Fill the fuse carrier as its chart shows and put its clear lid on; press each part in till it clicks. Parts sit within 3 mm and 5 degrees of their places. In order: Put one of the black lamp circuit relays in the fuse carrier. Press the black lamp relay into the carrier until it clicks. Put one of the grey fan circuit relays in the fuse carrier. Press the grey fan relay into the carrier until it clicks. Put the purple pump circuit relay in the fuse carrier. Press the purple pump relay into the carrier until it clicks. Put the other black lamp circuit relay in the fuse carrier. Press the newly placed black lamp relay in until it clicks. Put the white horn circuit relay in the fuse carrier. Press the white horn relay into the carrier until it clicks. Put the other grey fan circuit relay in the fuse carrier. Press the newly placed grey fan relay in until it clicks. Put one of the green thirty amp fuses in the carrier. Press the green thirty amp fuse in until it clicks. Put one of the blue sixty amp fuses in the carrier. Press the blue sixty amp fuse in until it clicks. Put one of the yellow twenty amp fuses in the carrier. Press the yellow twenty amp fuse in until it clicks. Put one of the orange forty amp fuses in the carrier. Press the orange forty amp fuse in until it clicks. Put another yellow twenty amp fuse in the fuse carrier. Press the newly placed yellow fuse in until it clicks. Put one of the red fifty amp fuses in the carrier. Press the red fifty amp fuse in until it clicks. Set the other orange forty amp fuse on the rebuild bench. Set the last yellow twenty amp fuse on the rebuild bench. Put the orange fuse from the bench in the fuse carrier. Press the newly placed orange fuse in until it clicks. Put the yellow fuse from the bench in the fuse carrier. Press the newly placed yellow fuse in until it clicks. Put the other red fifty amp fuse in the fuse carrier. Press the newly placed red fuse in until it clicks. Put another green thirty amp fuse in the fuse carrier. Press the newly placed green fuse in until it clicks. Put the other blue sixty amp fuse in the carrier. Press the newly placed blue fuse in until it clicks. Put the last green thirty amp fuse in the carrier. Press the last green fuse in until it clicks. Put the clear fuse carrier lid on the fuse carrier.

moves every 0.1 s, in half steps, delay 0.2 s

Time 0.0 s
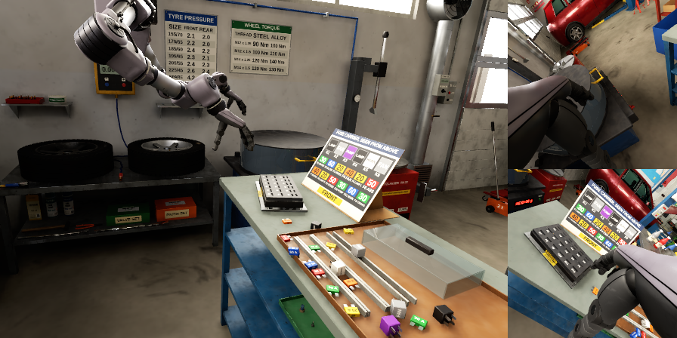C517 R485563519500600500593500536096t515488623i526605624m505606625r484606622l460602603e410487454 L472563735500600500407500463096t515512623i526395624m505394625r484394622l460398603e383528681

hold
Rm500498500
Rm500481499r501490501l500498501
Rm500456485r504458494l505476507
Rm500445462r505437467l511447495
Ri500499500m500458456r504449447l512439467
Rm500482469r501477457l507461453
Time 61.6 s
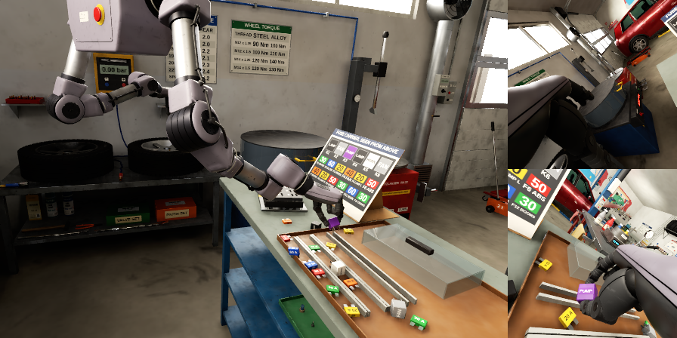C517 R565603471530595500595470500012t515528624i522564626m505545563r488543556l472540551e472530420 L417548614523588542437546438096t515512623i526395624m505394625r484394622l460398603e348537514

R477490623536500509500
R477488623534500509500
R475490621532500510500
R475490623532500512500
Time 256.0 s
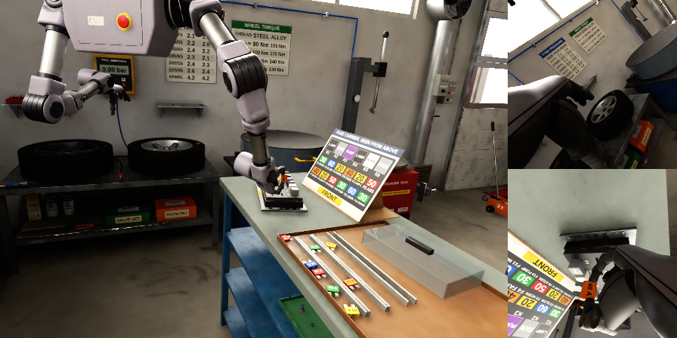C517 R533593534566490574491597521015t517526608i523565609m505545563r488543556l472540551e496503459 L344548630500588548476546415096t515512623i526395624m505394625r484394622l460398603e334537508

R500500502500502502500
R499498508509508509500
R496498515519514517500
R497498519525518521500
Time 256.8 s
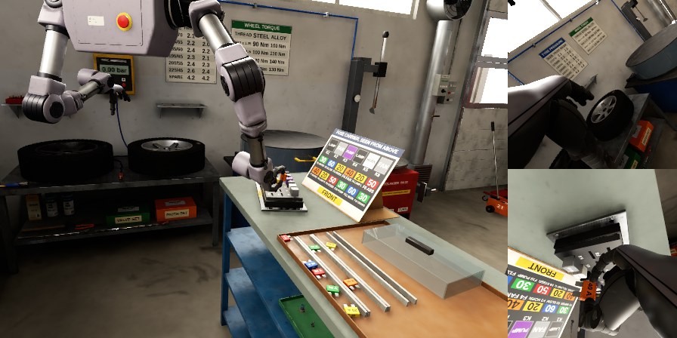C517 R532593537576489564481590538015t517526608i523565609m505545563r488543556l472540551e494506459 L344548630499588548476546415096t515512623i526395624m505394625r484394622l460398603e334537508

R497500519526516523500
R497500519526516523500
R497500519523514521500
R499500518523514521500
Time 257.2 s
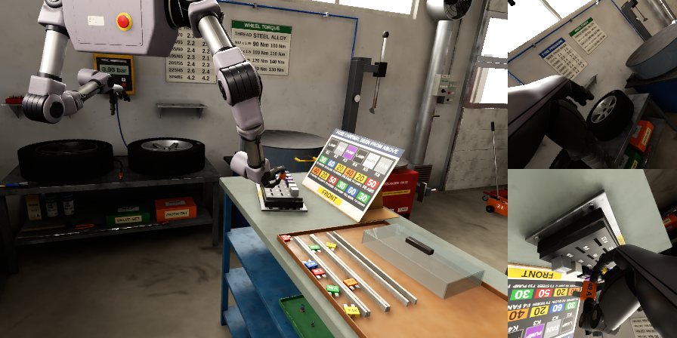C517 R532593541584492553473578556015t517526608i523565609m505545563r488543556l472540551e492509461 L344548630500588548476546415096t515512623i526395624m505394625r484394622l460398603e334537508

R499500518523512519500
R499500518525514521500
R498500516526514523500
R499500518526514523500
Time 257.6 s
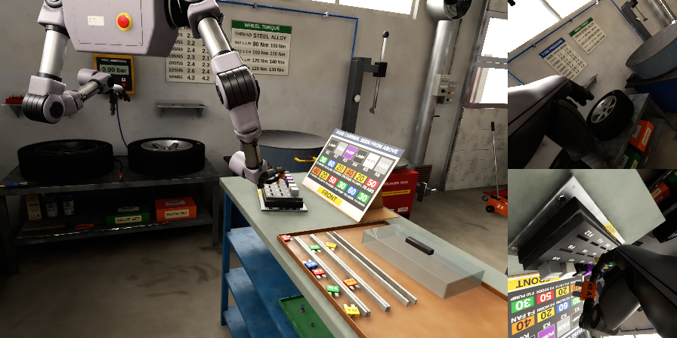C517 R532593544590497543468563571015t517526608i523565609m505545563r488543556l472540551e491512463 L344548630500588548476546415096t515512623i526395624m505394625r484394622l460398603e334537508

R499500520526514523500
R499502518526514523500
R501502518527514522500
R501502518528514524500
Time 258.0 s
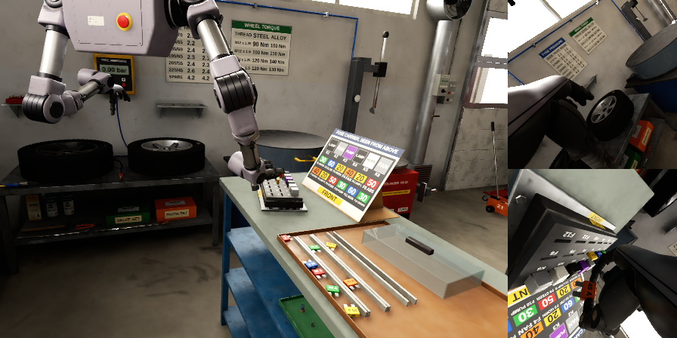C517 R532593548594504534468544584015t517526608i523565609m505545563r488543556l472540551e489514464 L344548630500588548476546415096t515512623i526395624m505394625r484394622l460398603e334537508

R501502518528514524500t500509497
R501502518526514523500
R501502518526514523500
R503502518526514523500
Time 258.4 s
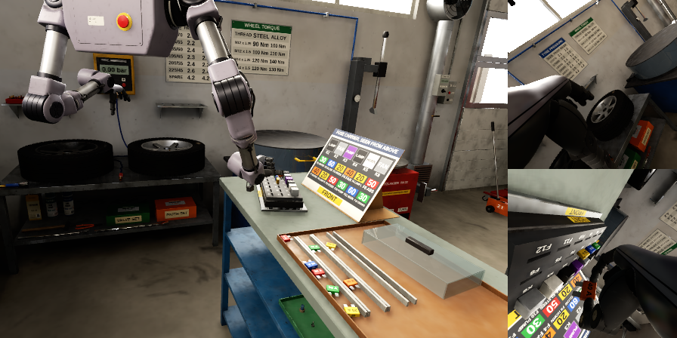C517 R532594551595515526471521594015t517526608i523565609m505545563r488543556l472540551e488517467 L344548630500588548476546415096t515512623i526395624m505394625r484394622l460398603e334537508

R503502518527514522500
R503504518527514522500
R503504518527514522500
R505504518527514522500
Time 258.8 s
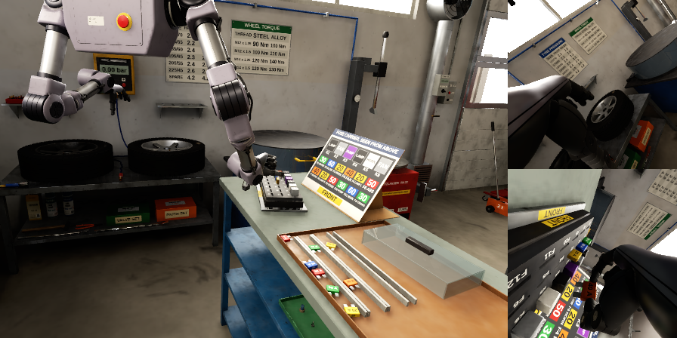C517 R532595555595526520479499598014t516526608i523565609m505545563r488543556l472540551e486520469 L344548630500588548476546415096t515512623i526395624m505394625r484394622l460398603e334537508

R504506516527512522500
R504506516525512521500
R504508514523510519500
R503518510514508512500
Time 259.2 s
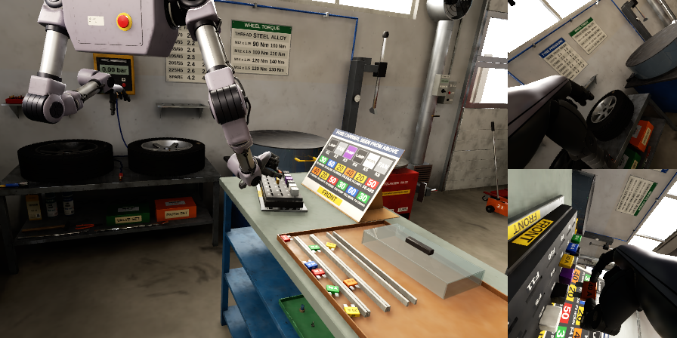C517 R533596558591537517491477597014t516526608i523565609m505545563r488543556l472540551e485523472 L344548630500588548476546415096t515512623i526395624m505394625r484394622l460398603e334537508

R500528502
R500530500500500500500
R498526500
R500516500
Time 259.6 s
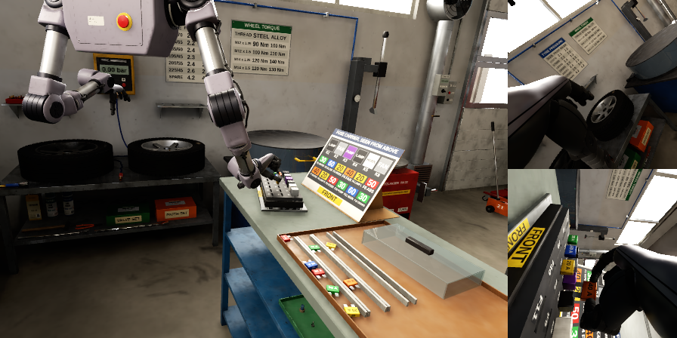C517 R533600560589543517499467594014t516526608i523565609m505545563r488543556l472540551e483526476 L344548630500588548476546415096t515512623i526395624m505394625r484394622l460398603e334537508

hold
hold
hold
R500504500
